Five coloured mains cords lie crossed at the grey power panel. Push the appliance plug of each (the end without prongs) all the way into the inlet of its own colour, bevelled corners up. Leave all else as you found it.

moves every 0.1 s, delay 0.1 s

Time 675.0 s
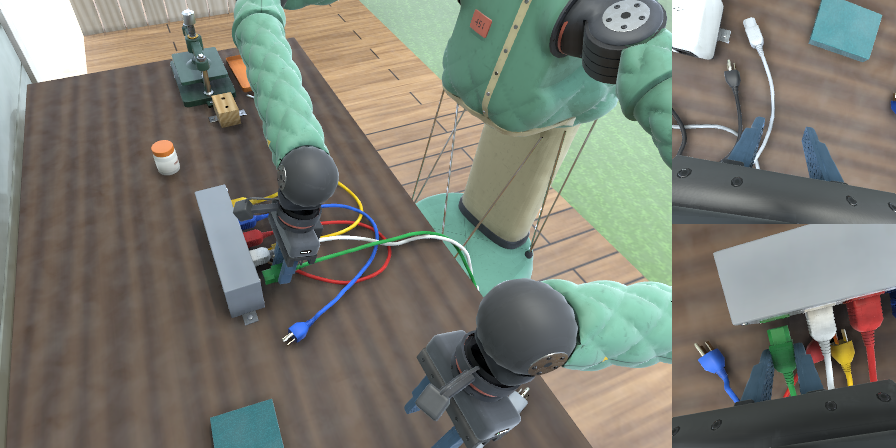C547 R481667371475597491464499593025e469592500 L530648298468594488463500593046e665629338

R498498501
R496498500500499499500
R496499500
R496499500499500500500
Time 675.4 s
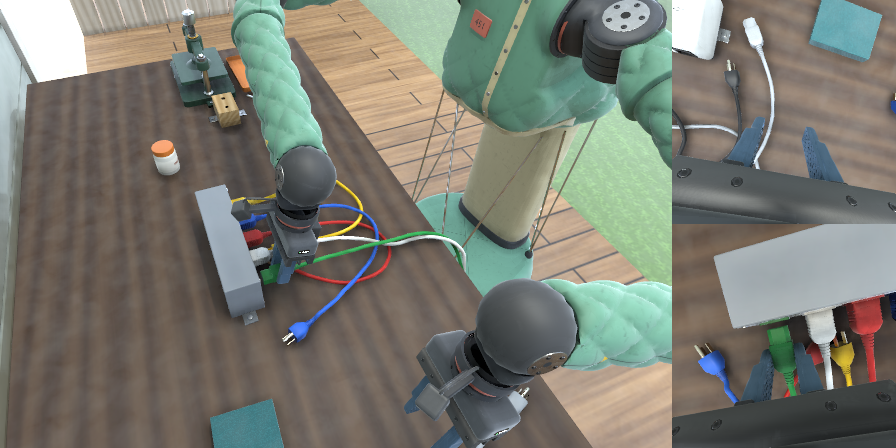C547 R480667371476597491464500593025e469593500 L530648298468594488463500593046e665629338

R495498499e505503492
R495498499
R494498499
R494499499
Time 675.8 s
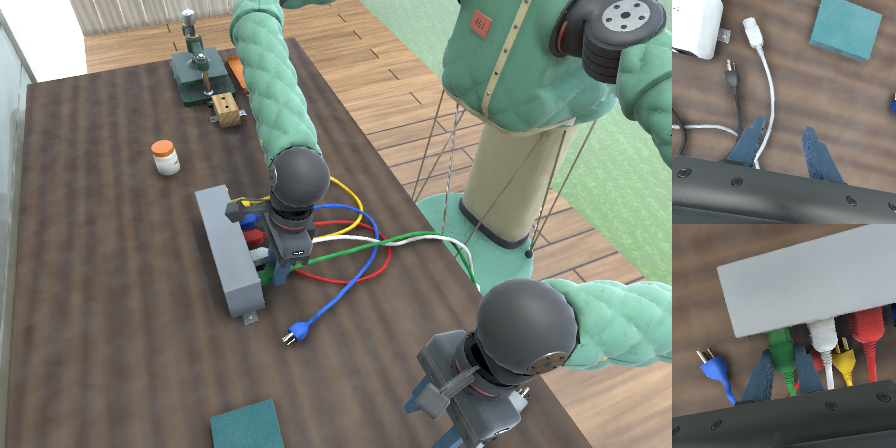C547 R478667371476597491464500593025e469592500 L530647298468594488463500593046e665629338

hold
hold
hold
R494499499
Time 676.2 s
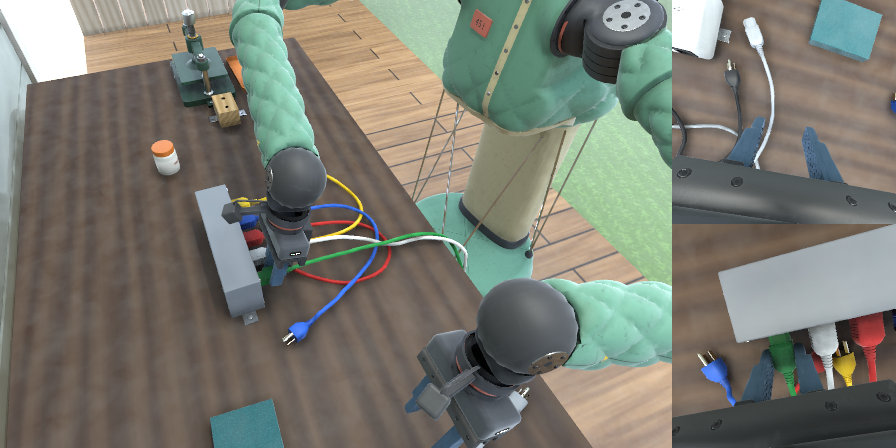C547 R477667370477597491464500593025e469593500 L530648298468594488463500593046e665629338

R492499498
R491499498499500502500
R490499497499500502500
R488499497
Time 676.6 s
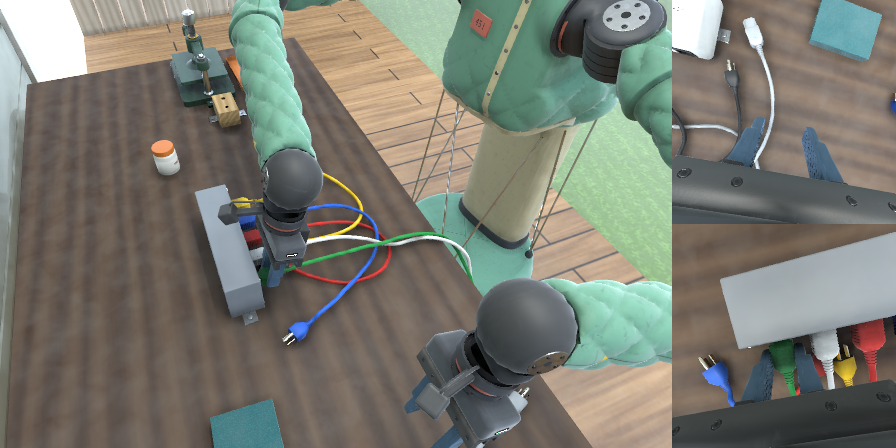C547 R476667370477597491464500593025e470593499 L530648298468594488463500593046e665629338

R487499496498500502500
R488499497
hold
hold
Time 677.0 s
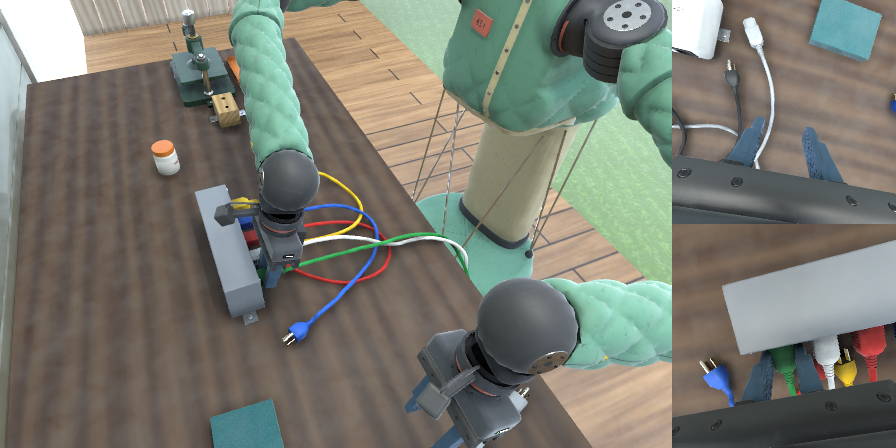C547 R474667369477597492464499593025e470594499 L530647298468594488463500593046e665629338

R490499497
hold
hold
hold
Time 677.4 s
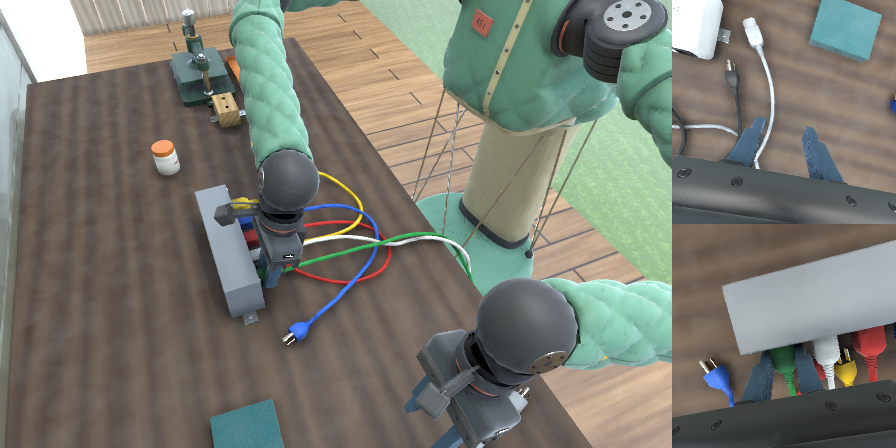C547 R474667369477597492464500593025e470594499 L530647298468594488463500593046e664629338

hold
R495499500499500502510
R499499501499500501500
R500499502
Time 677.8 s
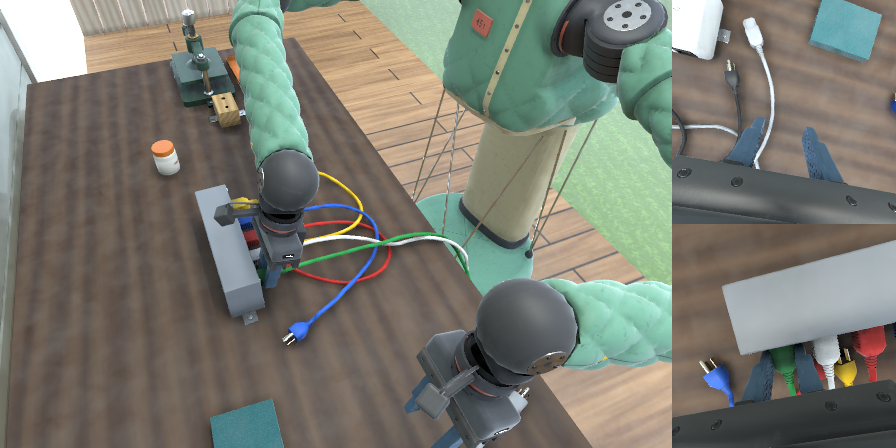C547 R474667369477597492464499593025e470594499 L530648298469594488463500593046e664629338

R502498502
L502496503
R503494503
R502489503
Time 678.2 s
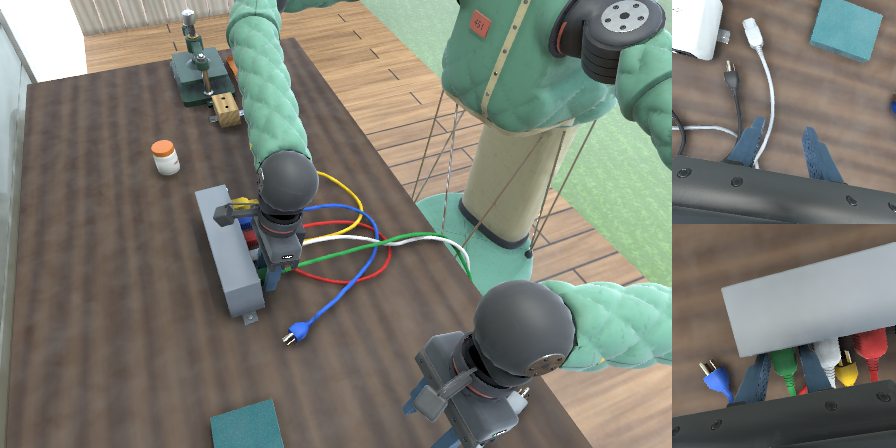C547 R474667369477597491464500593035e469593499 L530648298469594488463500593046e665629338

R502483502e505495494 L500498501
R503482502
R505481503500500500525
R511475506
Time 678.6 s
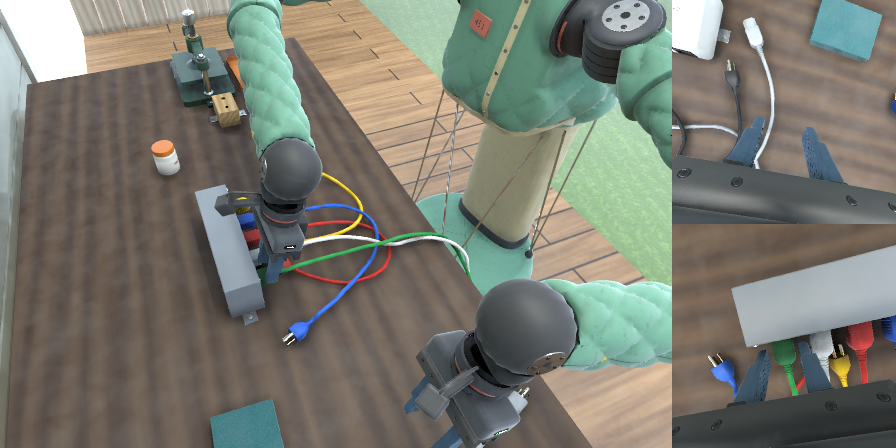C547 R475662370476597491464500593035e470590500 L530648298469594488463500593046e665629338

R518468508
R523465510e505484497
R525468512
R520475510
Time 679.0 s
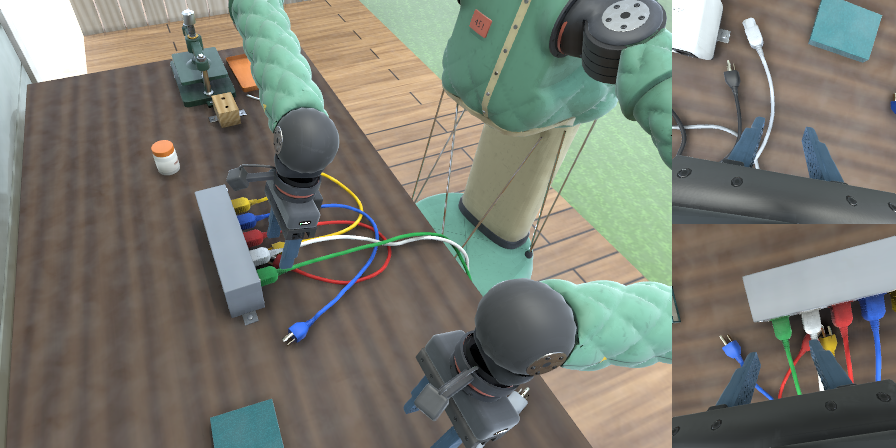C547 R482650372476597491464500593060e470583502 L530648298469594488463500593046e665629338

R513484506
R506491503
hold
hold
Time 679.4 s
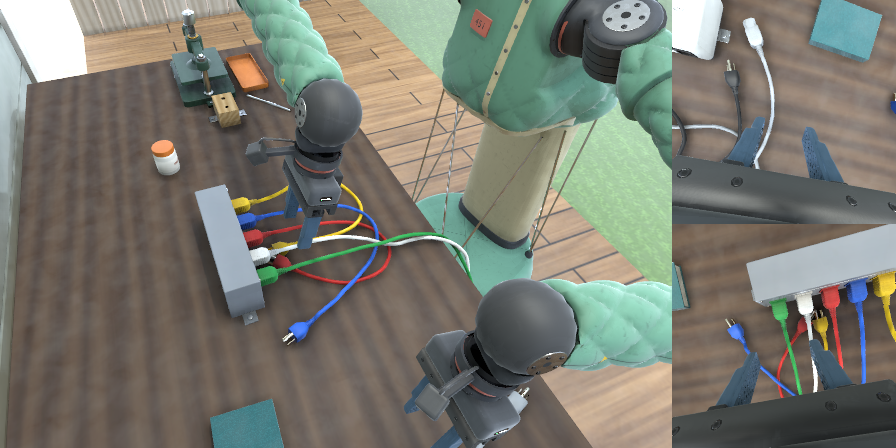C547 R488642375476597491464500593060e470578503 L530648298469594488463500593046e665629338

hold
hold
hold
hold
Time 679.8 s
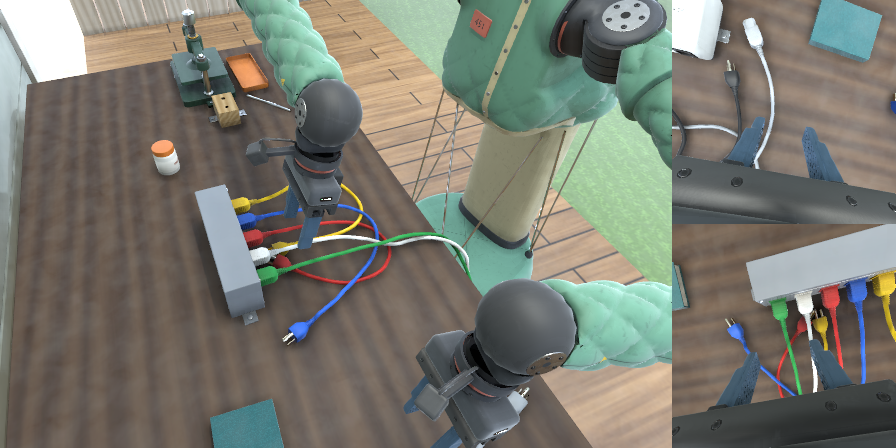C547 R489642375476597491464500593060e470578503 L530648298469594488463500593046e665629338

hold
hold
hold
hold
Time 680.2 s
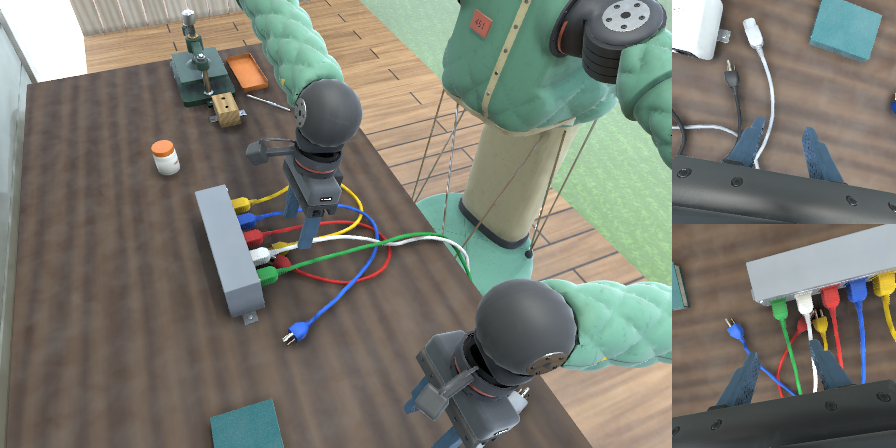C547 R488642375476597491464500593060e470578503 L530648298469594488463500593046e665629338

hold
hold
hold
hold
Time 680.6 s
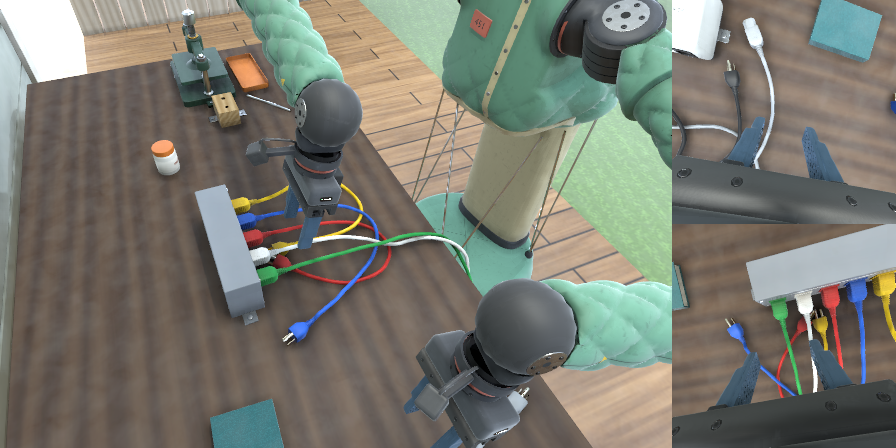C547 R489642375476597491464500593060e470578503 L530648298469594488463500593046e665629338

hold
hold
hold
hold
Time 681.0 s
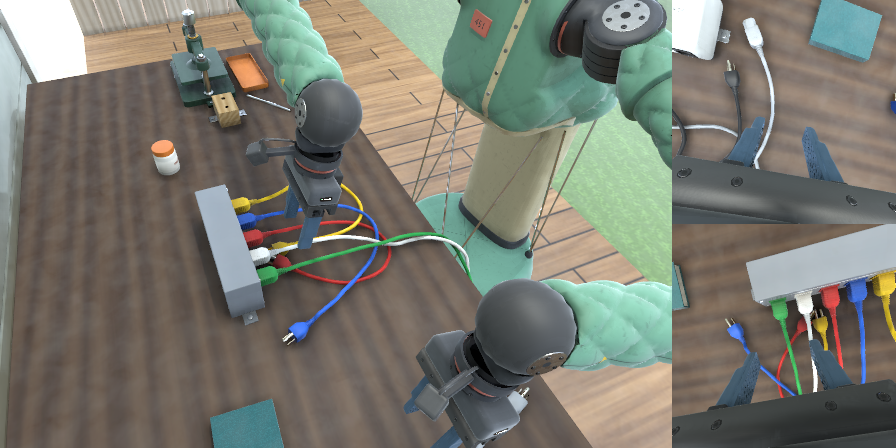C547 R489642375476597491464500593060e470578503 L530648298469594488463500593046e665629338

done
